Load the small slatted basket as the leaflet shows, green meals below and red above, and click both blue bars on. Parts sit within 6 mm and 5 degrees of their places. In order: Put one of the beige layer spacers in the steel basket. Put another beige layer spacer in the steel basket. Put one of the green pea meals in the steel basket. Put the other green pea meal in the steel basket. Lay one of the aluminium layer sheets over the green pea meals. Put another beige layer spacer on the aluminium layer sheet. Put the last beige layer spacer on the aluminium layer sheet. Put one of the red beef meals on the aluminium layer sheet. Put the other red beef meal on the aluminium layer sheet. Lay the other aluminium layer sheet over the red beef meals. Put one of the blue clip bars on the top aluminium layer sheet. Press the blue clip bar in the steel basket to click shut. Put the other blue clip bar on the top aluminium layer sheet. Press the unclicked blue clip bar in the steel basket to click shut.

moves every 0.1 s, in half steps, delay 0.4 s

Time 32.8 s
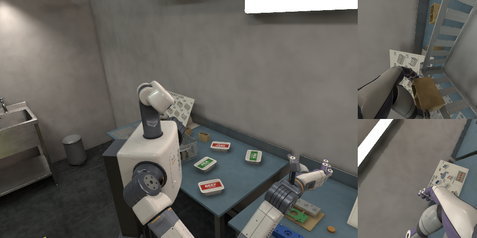C523 R599630438525494597596513476096t515488623i521606624m504606625r487607622l472604602e506686374 L448708709469573561411500454075t514499625i524409625m507409625r490457556l478458551e440680590

L500556500
L500540500
L500532500t500487501i500507501m499506500
L502518501t500496500i500502500m500502500
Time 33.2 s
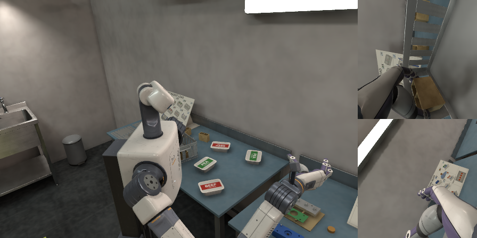C523 R599630438525494597596513476096t515488623i521606624m504606625r487607622l472604602e506686374 L448727709469573561411500455075t515499625i524409625m507409625r490457556l478458551e444684589

L500506500t500501500i500499500m500499500
Lt500503500i500497500m500497500
Lt500505500i500495500m500495500
Lt500511498i500488499m500487500r500501502l500501501
